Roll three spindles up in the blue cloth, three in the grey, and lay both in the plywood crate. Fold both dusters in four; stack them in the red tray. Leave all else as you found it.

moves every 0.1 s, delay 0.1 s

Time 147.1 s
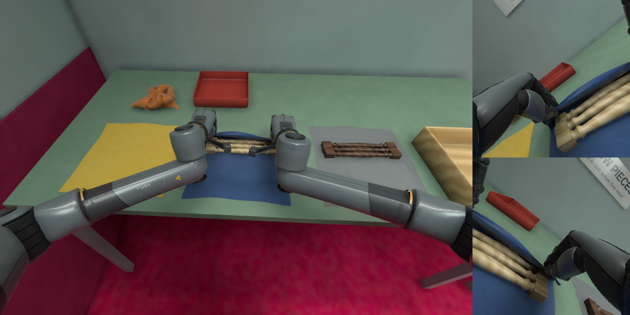C549 R531621377504588547507453588000t515539624i524549624m506550625r487548621e602586281 L480621383504589546493546412000t516461624i524447626m506448625r487452621e405592282 E500549

R500502493505500499500 L500501494506500500500
R500502496503500499500 L500501497503500500500
hold
R500500499 L499501499
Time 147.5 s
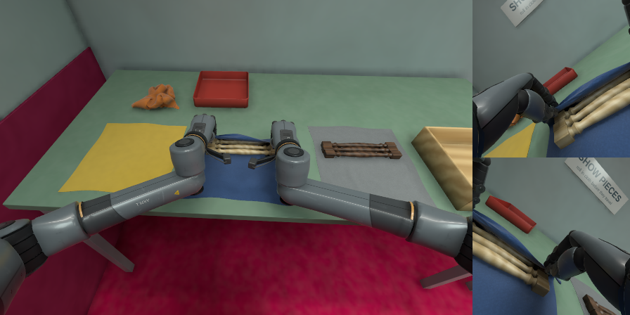C549 R531621375505584554507446584000t515539624i524549624m506550625r487548621e603588278 L480621380504584554493554416000t516461624i524447625m506448625r487452621e404595279 E500549

hold
hold
R500500500
hold
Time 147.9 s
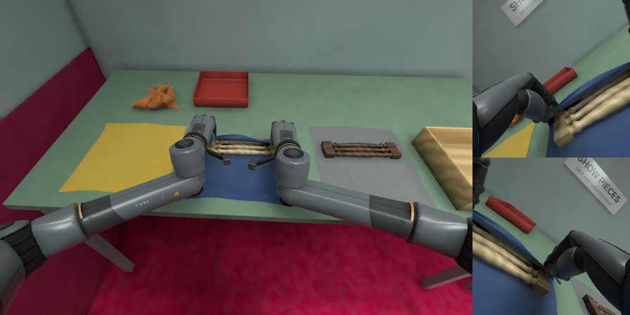C549 R531621375505584554507446584000t515539624i524549624m506550625r487548621e603588278 L480622380504584554493554416000t516461624i524447625m506448625r487452621e404595278 E500549

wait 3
R500500499 L500500499501500500500
R500500498
R500500497501500500500 L500500497501499500500
R500501496 L500500495
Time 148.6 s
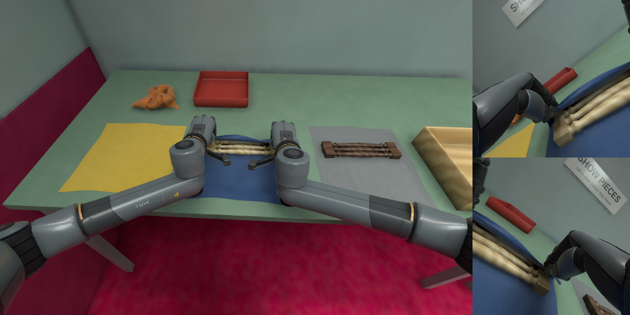C549 R531621374505584554507446584000t515539624i524549624m506550625r487548621e603589278 L480622380504584554493555416000t516461624i524447625m506448625r487452621e404595278 E500549

R500502494501500500500 L500501493501499500500
R500501493 L499501492
R500501494501499500500 L500501492501500500500
R500501494502499500500 L500501493502500500500
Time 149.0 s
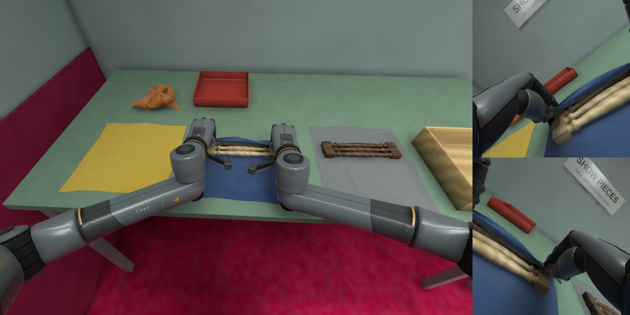C549 R531622372505583555507444583000t515539624i524549624m506550625r487548621e603589276 L480622377504583555494556417000t516461624i524447625m506448625r487452621e404596276 E500549

R500501494 L500501493
R500501495 L500501494501499500500
R500501497 L500501496
R500501498501500500500 L500501498
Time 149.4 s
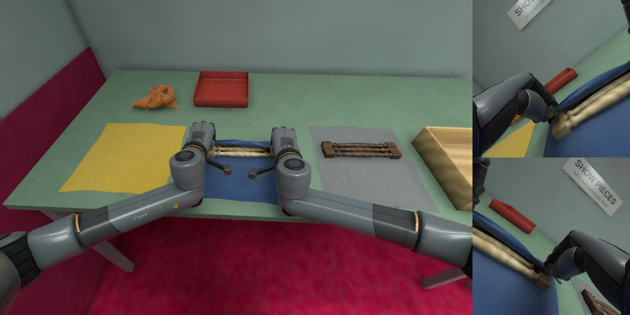C549 R531622370504582557506443582000t515539624i524549624m506550625r487548621e604590275 L480622374503582557494557418000t516461624i524447625m506448625r487452621e403598274 E500549

L500500499
hold
hold
R500499500 Li499510497
R500498500t506529486i499488494m500494496r500504500 L500499500t502493497i500505498m500500499r500496500
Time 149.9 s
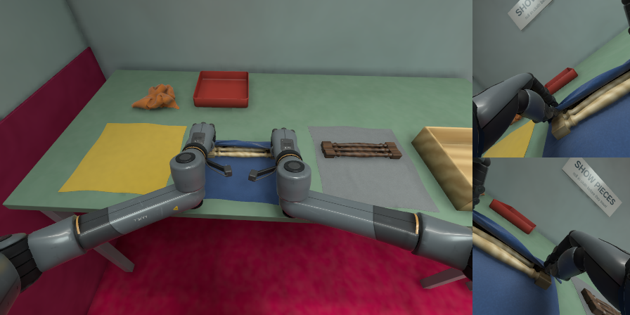C549 R531623369504582558506442581000t515539624i524549624m506550625r487548621e604590274 L480623374503582557495557418000t516461624i524447626m506448625r487452621e403598274 E500549

R500498501t503507496i500504500m500506499r499511501 L500498501t501503499i501494500m500493500r499490500
R500498501t502491499i501515501m500512500r499514501e501496503 Lt501509500i501487501m500488500r499486501
Rt502488500i501514500m500514500r499509499 L500498500t501511500i501487499m500489500r499490500e498497502
R500499500t501486501i501513499r499508499 L500498500t500508500i501492499r499492500
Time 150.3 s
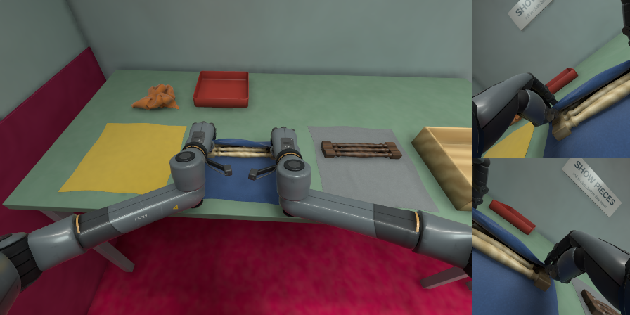C549 R531622370504582558506442581005t517537622i524558625m506559624r486560622e604589275 L480622374503582557495557418011t517466624i525439626m506439625r486441622e403598274 E500549

R500499500t500494501i501505500m500504500 Li500498499
L500499500
hold
Ri500499500
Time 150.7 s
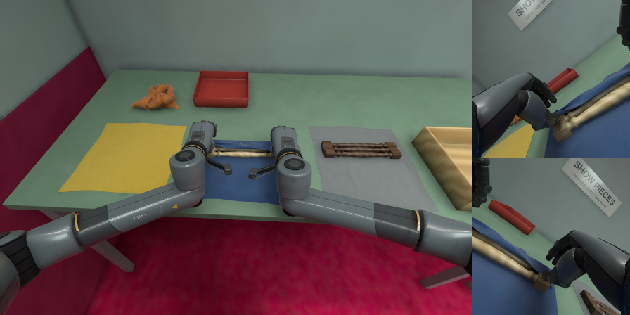C549 R531621370504582558506442581021t517528624i525566625m506566624r486565621e605589275 L480621374503582557495558418020t517472624i525435625m506435625r486435621e403597275 E500549

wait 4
L501500500
hold
Rt500501500
hold
hold
hold
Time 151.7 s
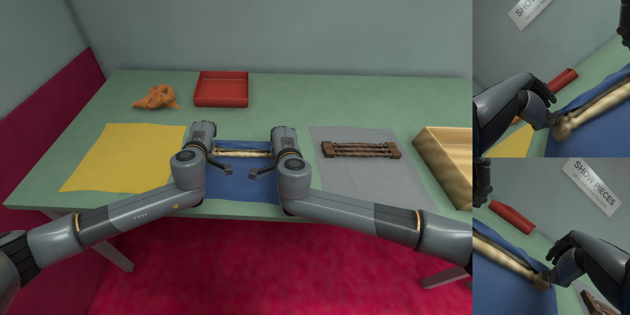C549 R531621370504582558506442581020t517529624i525565625m506565624r486565621e605589275 L480621374503582557495557418020t517472624i525435625m506435625r486435621e403597275 E500549

R500499500498500500500t500499500 L500500500499500500500
R500499500496500500500 L500500500497500500500
R499500501493500500500 L500500501493500500500
R499500502490500501500 L500500503490500500500
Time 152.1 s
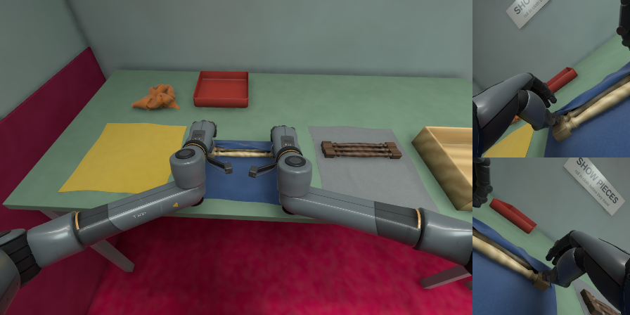C549 R531622370504584554506446584020t517529624i525565625m506565624r486565621e605588275 L480622374503584554495555416020t517472624i525435625m506435625r486435621e403597275 E500549

R500500503488500501500 L500500503487500500500
R501500504486500501500 L501500503486500501500
R501500504485499501500 L500500503485500501500e503486516
R500501504485499501500 L500501503485501501500
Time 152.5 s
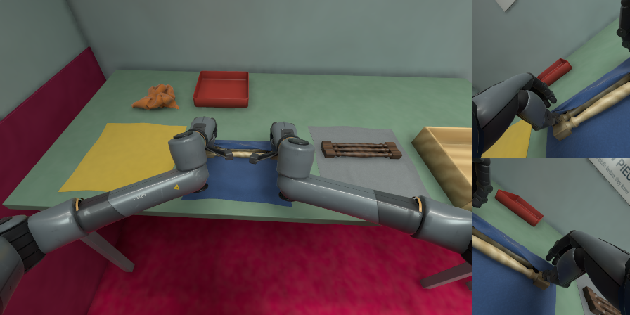C549 R531622370502593537507463593020t517529624i525565625m506565624r486566621e604586279 L480622375503593537495537407020t517472624i525435625m506435625r486435621e404593280 E500549

R500501503485500500500 L500501503485501501500
R499500503485500501500e495488514 L501500503485500501500
R499500502486500501500 L501500502486500501500
R500500500488500501500 L501500500488500501500
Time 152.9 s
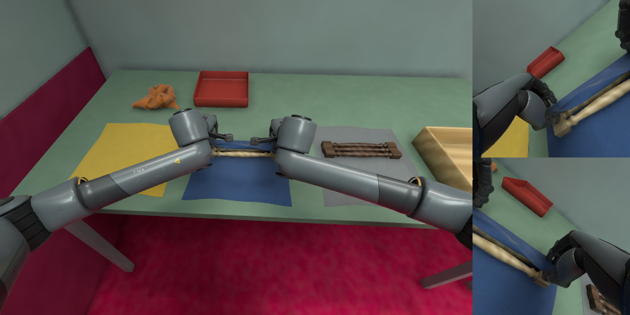C549 R531623371501599515507485599020t517528624i525565625m506565624r486566621e602581284 L480623375501599515494515401020t517472624i525435625m506435625r486435621e406588286 E500549

R500500497491500500500 L500500496491500501500
R500499494495500500500 L499500492494500500500
R500500491497500500500 L499500490497500500500
R500501489498500500500 L499500488
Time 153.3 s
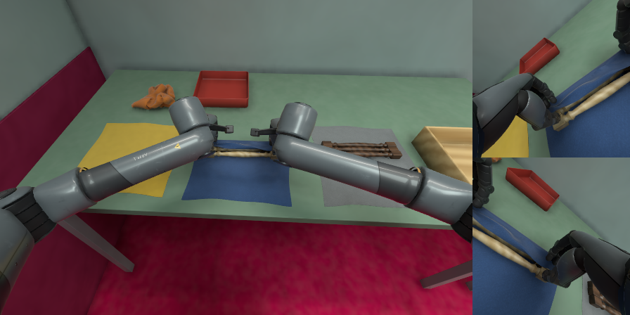C549 R531623369500600503507497600020t517528624i525565625m506565624r486566621e601579286 L480623373501600503494503400020t517472624i525435625m506435625r486435621e408586289 E500549

R500500489 L499500487499500500500
R499500489499500500500 L499500487
R499500489 L500499488499500500500
R499500488499500500500 L500500487
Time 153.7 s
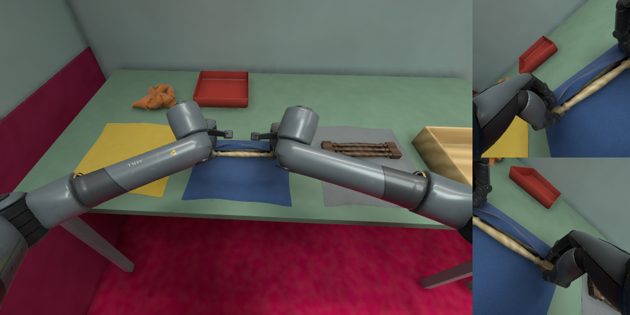C549 R530623364500600501507499600020t517528624i525565625m506565624r486566621e602579285 L480623367501600502494502400020t517472624i525435625m506435625r486435621e405586287 E500549

R500500488 L499500487499500500500e494498496
R500499489499500500500 L499499487
R499498489 L500498488
R499498488 L499498488499500501500
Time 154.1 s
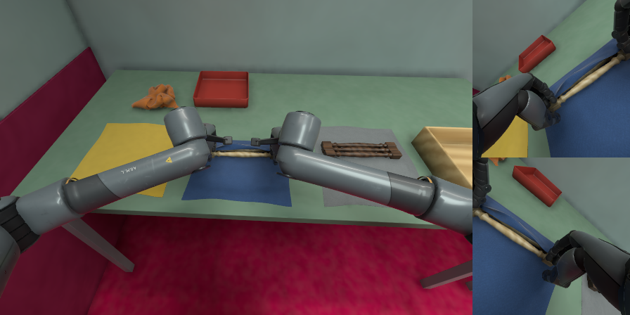C549 R530623359500600500507500600020t517528624i525565625m506565624r486566621e604579283 L480623362501600501494501400020t517472624i525435625m506435625r486435621e403586285 E500549

R500497488 L499496488
R500495489 L499495488
R499495490 L499496489
R499496491 L499496491
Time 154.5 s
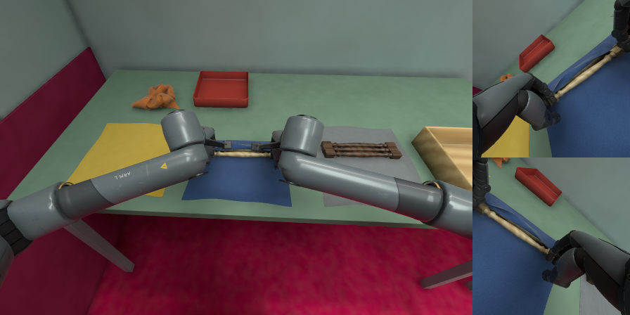C549 R530621354500600500507500600020t517528624i525565625m506565624r486566621e606579281 L479621356500600501494501400020t517472624i525435625m506435625r486435621e401586283 E500549

R500497493 L499497494
R500498496e502496500 L500499497
L500500498
hold
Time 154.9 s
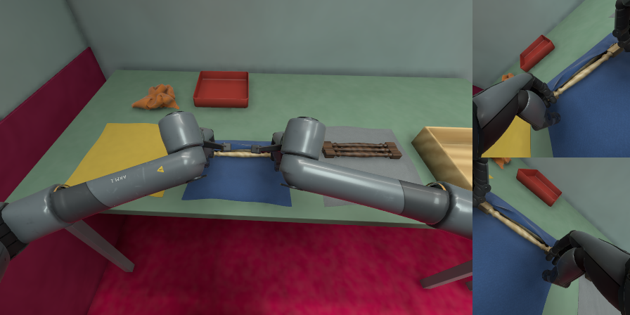C549 R530620351500600500507500600020t517528624i525565625m506565624r486566621e607579280 L479621354500600500494500400020t517472624i525435625m506435625r486435621e400586282 E500549

hold
hold
L501497503499500500500
L502495507497500500500
L503491513495500500500
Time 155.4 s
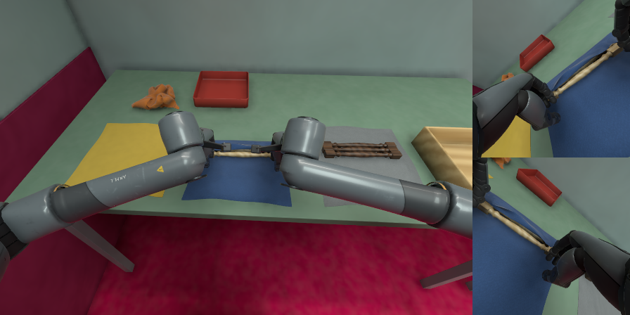C549 R530620352500600500507500600020t517528624i525565625m506565624r486566621e607578280 L479620355500600500494500400020t517472624i525435625m506435625r486435621e400586282 E500549

L504488519493499500500
L506487524491499500500
L507487527490500501500
L508490530489500501500
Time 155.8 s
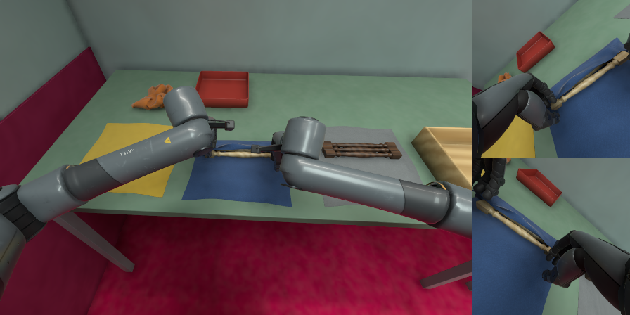C549 R530620352500600500507500600020t517528624i525565625m506565624r486566621e607578280 L481616362500599489495489401020t517472624i525435625m506435625r486435621e406583290 E500549

L509493531489500500500
L509496532489500500500
L509498532490500500500
L508499529491500501500
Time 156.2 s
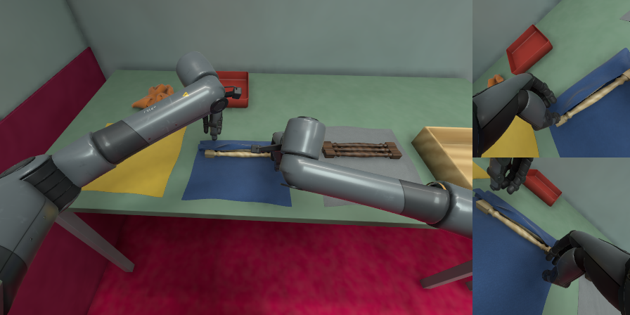C549 R530620351500600500507500600020t517528624i525565625m506565624r486566621e607578280 L484612375499596472495472404020t517472624i525435625m506435625r486435621e420576301 E500549

L507499525492500501500
L505499517495500500500
L503500510498500500500
L501500505
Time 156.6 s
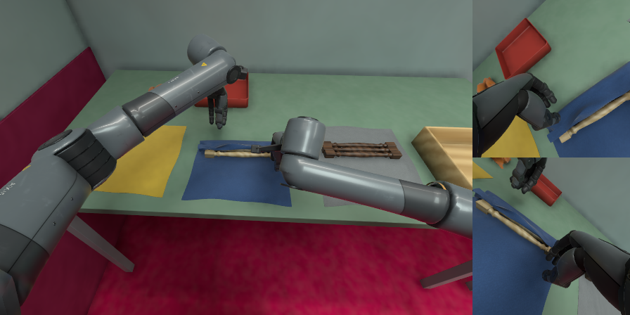C549 R530621351500600500507500600020t517528624i525565625m506565624r486566621e607578280 L487612385498592460495460409020t517472624i525435625m506435625r486435621e435569308 E500549

hold
hold
hold
R500499501499500500500 L498501497
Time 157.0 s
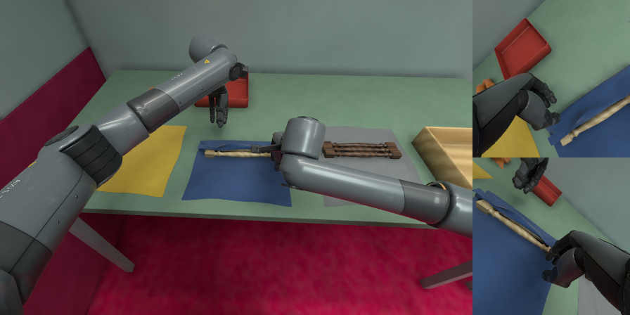C549 R530620351500600500507500600020t517528624i525565625m506565624r486566621e607578280 L488612387498591460495459409020t517472624i525435625m506435625r486435621e437568308 E500549

R500498504498500500500 L497501494501500500500
R500497508496500500500 L494503490503500500500
R501495512494499501500 L491505486504499500500e474510492
R501494515493499501500 L489506483505499500500
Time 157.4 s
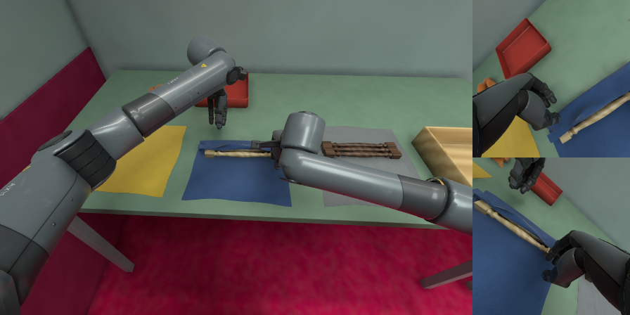C549 R530620353500600497507503600020t517528624i525565625m506565624r486566621e606578282 L486612384498592462495462408020t517472624i525435625m506435625r486435621e432570307 E500549

R501494517492499500500 L489506481505500500500
R501495517492499500500 L490506481504500500500
R501497517493500501500 L491506482503500499500
R501499518494500501500 L493506485503500500500
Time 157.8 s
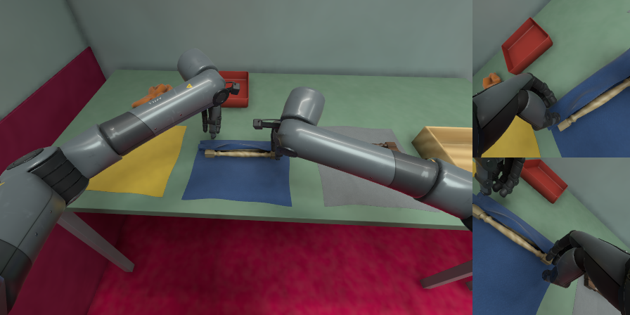C549 R531617360499599485505515599020t517528624i525565625m506565624r486566621e602575287 L482615377498595469496469405020t517472624i525435625m506435625r486435621e420575301 E500549

R501501518495500500500 L495505488503500500500
R501503516496500500500 L496505490
R501504514497500500500 L497505492501500500500
R501505511498500500500 L498506494
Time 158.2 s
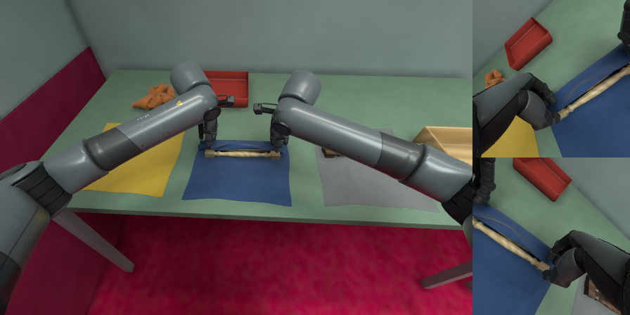C549 R531618367499597476505524597020t517528624i525565625m506565624r486566621e597574292 L480617371499596473495473404020t517472624i525435625m506435625r486435621e414579297 E500549

R500506507499500500500 L499506496
R500506503 L500506498
R500506501500500500500 L500506499
L500504499
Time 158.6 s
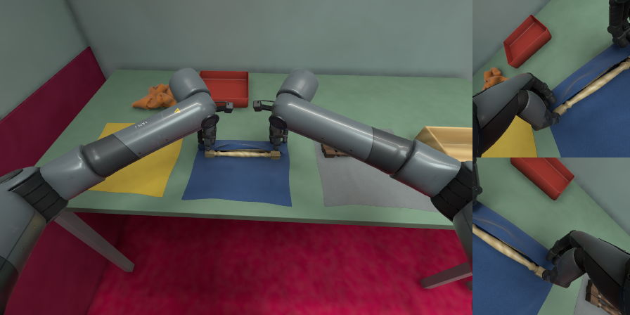C549 R531620371499597474505526596020t517528624i525565625m506565624r486566621e595574294 L479620369499596474495474404020t517472624i525435625m506435625r486435621e412580295 E500549

R500502500 L500502500
R500501500 L500501500501500500500
hold
hold
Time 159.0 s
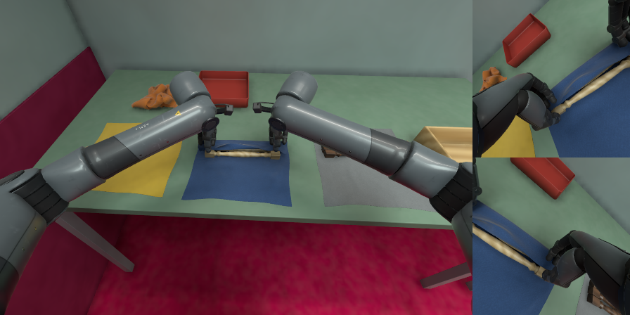C549 R531621371499597474505526596020t517528624i525565625m506565624r486566621e594575294 L479621369499597474495474404020t517472624i525435625m506435625r486435621e412581295 E500549

R500500499
hold
R500501500 L500501500
R500502500 L500502500
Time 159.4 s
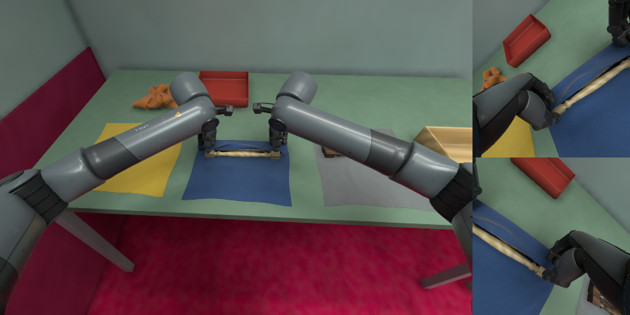C549 R531622371499597474505526596020t517528624i525565625m506565624r486566621e594575294 L479622369499597474495474403020t517472624i525435625m506435625r486435621e412581295 E500549

R500502499 L500502499
R500502499 L500502499
R500502500
L500501500
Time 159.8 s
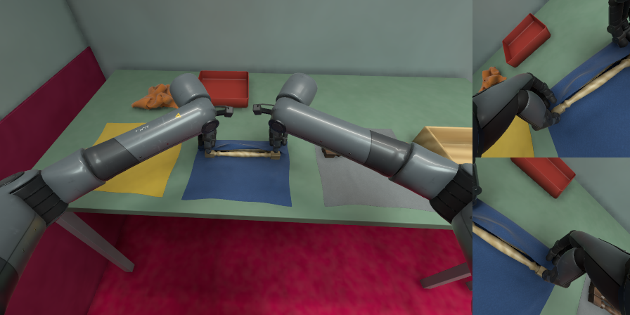C549 R531622370499597474505526596020t517528624i525565625m506565624r486566621e594575294 L479622369499597474495474403020t517472624i525435625m506435625r486435621e412581295 E500549

hold
R500501499 L500501500
hold
hold
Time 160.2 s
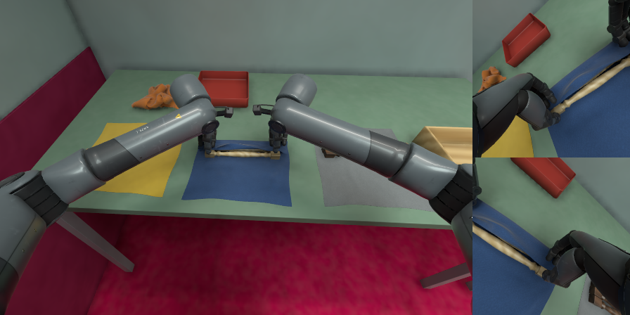C549 R531623370499597474505526596020t517528624i525565625m506565624r486566621e594576294 L479623369499597474495474403020t517472624i525435625m506435625r486435621e412582295 E500549

Ri500501500
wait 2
R500500498 L500500497
R500500495 L500500495
R500500494 L500501494
R500500494 L500500494
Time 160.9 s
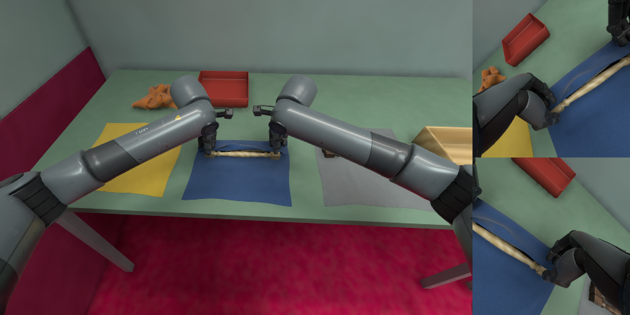C549 R531623369499597474505526596020t517528624i525565624m506565624r486566621e595576293 L479623368499597474495474403020t517472624i525435625m506435625r486435621e412582294 E500549

R500500494 L500500494
R500500495i500501501 L499500494
R500499495 L499499494
R500500494 L499499495
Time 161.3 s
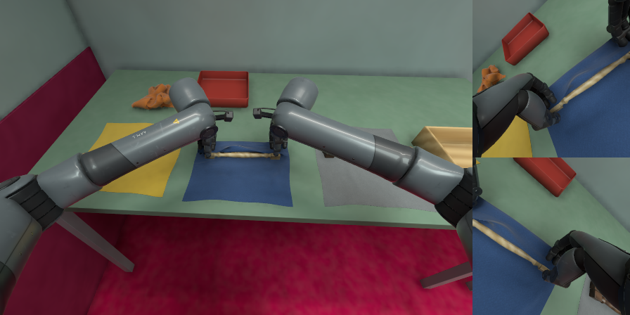C549 R531623367499597474505526596021t517528624i525565625m506565624r486566621e596576292 L479623365499597474495474403020t517472624i525435625m506435625r486435621e410583293 E500549

hold
hold
Ri500499499
hold
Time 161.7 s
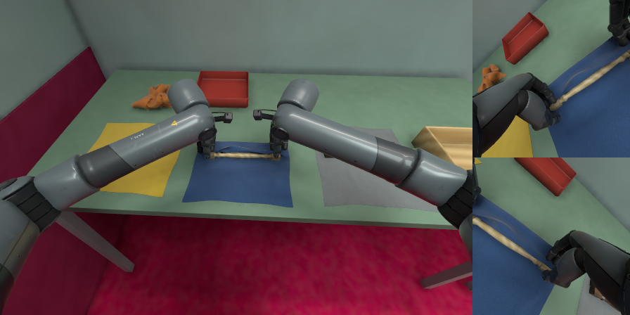C549 R531622366499597474505526596021t517528624i525566625m506565624r486566621e597576292 L479623364499597474495474403020t517472624i525435625m506435625r486435621e410583292 E500549

hold
L500498501
L501496503
L501497505
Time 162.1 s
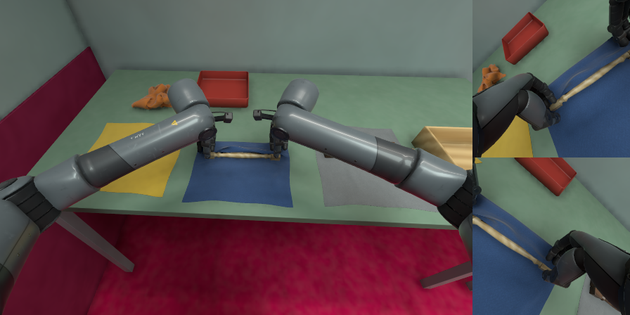C549 R531623366499597474505526596020t517528624i525565624m506565624r486566621e597576291 L479622364499597474495474403020t517472624i525435625m506435625r486435621e410583293 E500549

L500498507
L500499507
L501499505
L500500503
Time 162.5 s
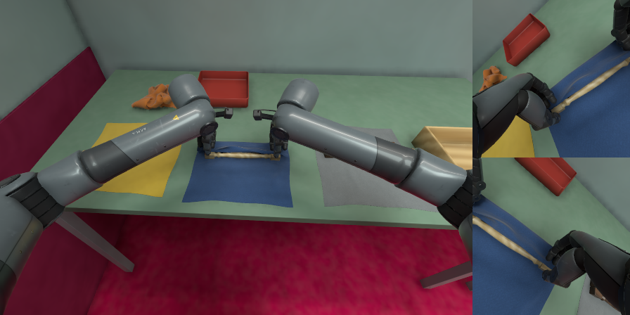C549 R531623366499597474505526596020t517528624i525565624m506565624r486566621e597576291 L479621367499597474495474403020t517472624i525435625m506435625r486435621e411582294 E500549

hold
hold
hold
L500501499
hold
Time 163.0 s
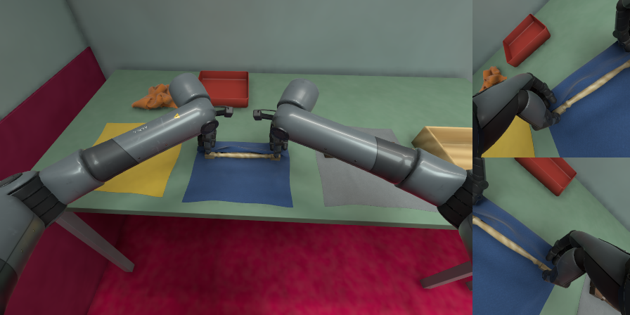C549 R531623366499597474505526596020t517528624i525565624m506565624r486566621e597576291 L479621368499597474495474403020t517472624i525435625m506435625r486435621e412582294 E500549

L500502500
hold
L500502500
hold
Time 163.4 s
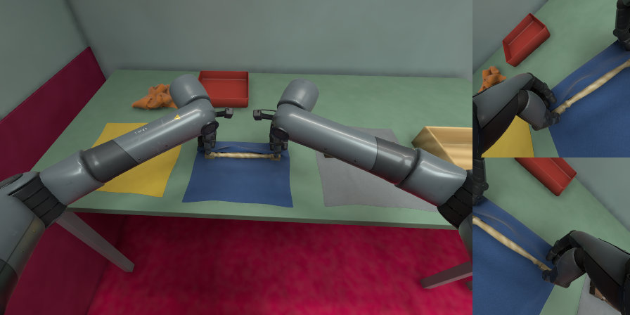C549 R531623366499597474505526596020t517528624i525565624m506565624r486566621e597576291 L479622368499597474495474403020t517472624i525435625m506435625r486435621e412582294 E500549

L500502500
hold
L500502499
hold
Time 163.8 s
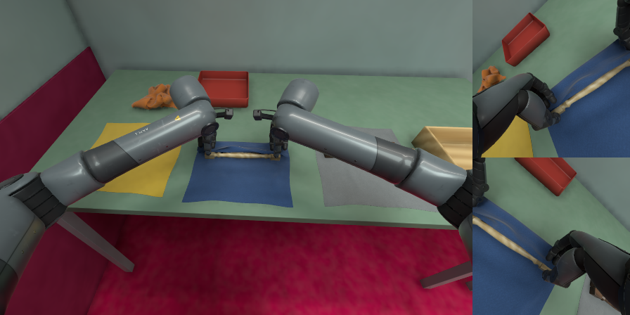C549 R531623366499597474505526596020t517528624i525565624m506565624r486566621e597576291 L479623368499597474495474403020t517472624i525435625m506435625r486435621e412582294 E500549

L500502500
L500500500
hold
hold
hold
Li500499500
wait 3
R500500499 L500500499
R500500497 L500500497
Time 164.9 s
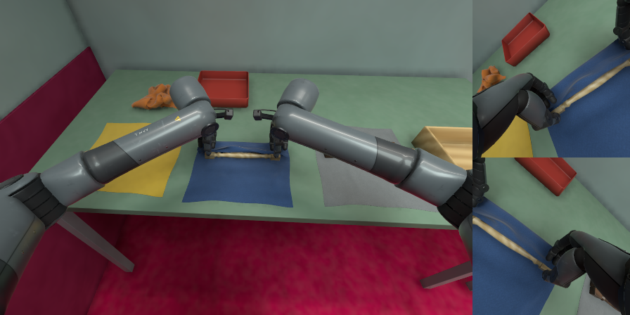C549 R531623366499597474505526596020t517528624i525565624m506565624r486566621e597576291 L479623368499597474495474403021t517472624i525435624m506435625r486435621e412582294 E500549

R500500495 L500500495
R500500494 L500500495
R500500494 L499500495
R500500494 L499500495
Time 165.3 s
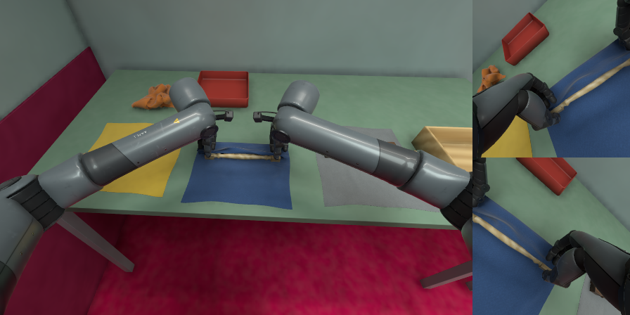C549 R531623364499597474505526596020t517528624i525565624m506565624r486566621e598576291 L479623366499597474495474403021t517472624i525435624m506435625r486435621e411583293 E500549

R499500494 L500500495i500500501
R500500494 L500501495
R500500495 L499501495
hold
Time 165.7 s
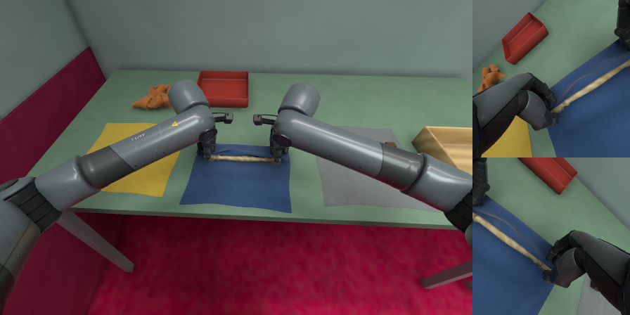C549 R531623361499597474505526596020t517528624i525565624m506565624r486566621e599577290 L479623364499597475495475403021t517472624i525435625m506435625r486435621e410583292 E500549

L500501499
Li500500499
R500500500
Rt500505500i500497500m500496500r500496500 Lt500495500i500505500m500504500r500505500
R500499500i500496500m500495500r500495500 L500499500i500504500m500505500
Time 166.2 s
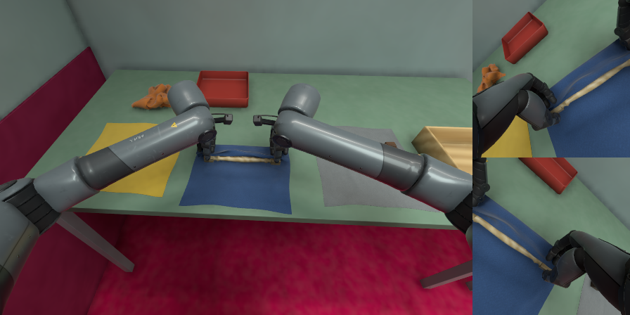C549 R531623361499597474505526596020t517528624i525565624m506565624r486565621e599577289 L479623363499597474495474403020t517472624i525435624m506435625r486435621e409583292 E500549

R500498500501500500500t500505500m500495500r500495500 L500498500501500500500t500495500i500504500m500505500
R500497501503500500500t500503499i500499500m500499500r500495500 L500497501502500500500t500494499i500503499m500502500r500505500
R500497502504500500500t501509497i500496499m500498499r500495500 L500496502503500500500t500499500i500501500m500501500r500501500
R500497504504500500500t500499500i500501500m500501500r500499500 L500496504504500500500
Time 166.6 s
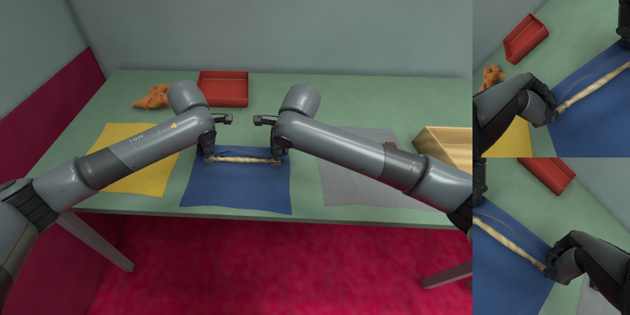C549 R531622361499597477505523597010t517535623i525561624m506561624r486559621e600577289 L479622363499597476495476403008t517465623i525440624m506440625r486442621e409583292 E500549

R500497506505500500500t500504499i500498499m500498499r500498500 L500497506505500500500
R500499508506500500500t501508497i500496498m500497499 L501499507506500500500
R500500508506500499500t501513496i499493498m500496499 L501500508506500500500
R500501509506500499500r500503500 L501500508506500500500
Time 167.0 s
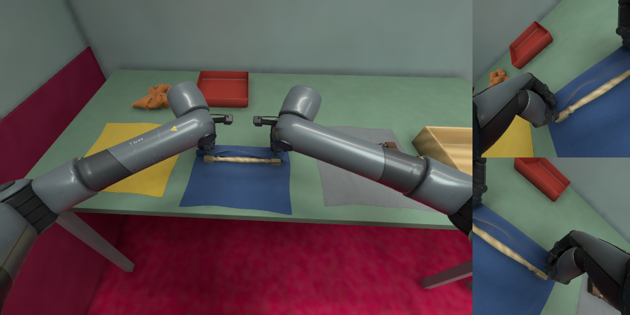C549 R531621364499599484505516599000t518542621i524557623m506558623r487556621e600577288 L479621367499599484495484401009t517466624i525440625m506440625r486441621e409583291 E500549

R500502508506500500500t500505499 L500501508506500499500
R501503507505500500500t499489504i500503502m500503502 L500502507505500499500
R501503505504500500500 L500503505504500500500
R500503503 L500503502
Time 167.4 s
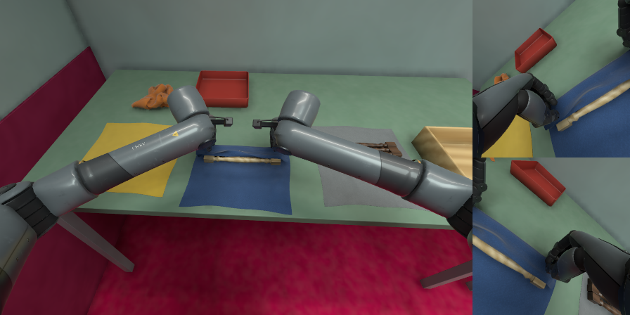C549 R531622368500600492505508600001t517541622i524558624m506558624r486559621e600578288 L479622370500600492495492400009t517466624i525440625m506440625r486441621e409584291 E500549

R500503502501500500500m500501500 L500503501501500500500
R500502501 L500502501
L500502500
hold
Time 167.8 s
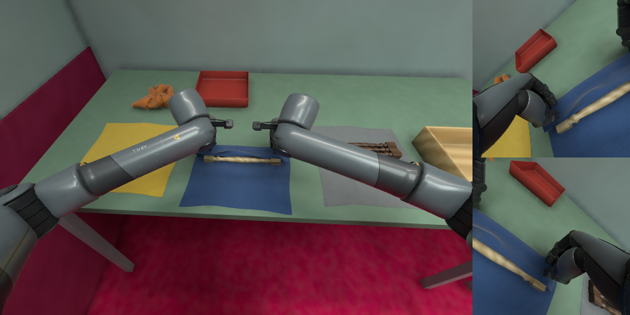C549 R531623369500600494505506600008t517535624i525559625m506560625r486559621e600579288 L479623371499600493495493400009t517466624i525440625m506440625r486441621e409585290 E500549

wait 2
R500501499
R500502499 L500502499
R500504498 L500503499
R500505498 L500502499
